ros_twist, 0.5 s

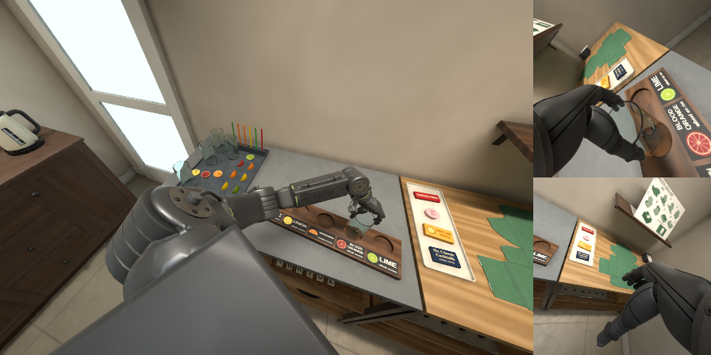R 387 -391 1310, 0 0 -100, 100 0 0, 81, tips 13 -10 103, 18 89 104, 3 90 105, -11 90 102, -24 88 86. L 587 76 996, 1 -1 -100, -60 80 -1, 71, tips 13 3 104, 20 -81 105, 5 -81 105, -9 -36 47, -18 -35 43. Base. Head 50 48. Camera 104 59 1586, 43 51 -74, 76 -64 0

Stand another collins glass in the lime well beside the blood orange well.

right_twist: {linear: {x: 0.000, y: 0.000, z: 0.000}, angular: {x: 0.00, y: 0.00, z: 0.00}}
right_gripper: {position: 0.081}
right_thumb: {thumb_x: 0.000, thumb_y: 0.000, thumb_z: 0.000}
right_index: {index_x: 0.000, index_y: 0.000, index_z: 0.000}
right_middle: {middle_x: 0.000, middle_y: 0.000, middle_z: 0.000}
right_ring: {ring_x: 0.000, ring_y: 0.000, ring_z: 0.000}
right_little: {little_x: 0.000, little_y: 0.000, little_z: 0.000}
left_twist: {linear: {x: -0.005, y: 0.009, z: 0.061}, angular: {x: 0.00, y: 0.00, z: 0.02}}
left_gripper: {position: 0.081}
left_thumb: {thumb_x: 0.000, thumb_y: 0.012, thumb_z: -0.002}
left_index: {index_x: 0.000, index_y: -0.012, index_z: -0.002}
left_middle: {middle_x: 0.000, middle_y: -0.014, middle_z: 0.000}
left_ring: {ring_x: 0.000, ring_y: 0.003, ring_z: 0.013}
left_little: {little_x: -0.001, little_y: 0.002, little_z: 0.011}
cmd_vel: {linear: {x: 0.000, y: 0.000}, angular: {z: 0.000}}
head: {pan: 0.00, tilt: 0.00}
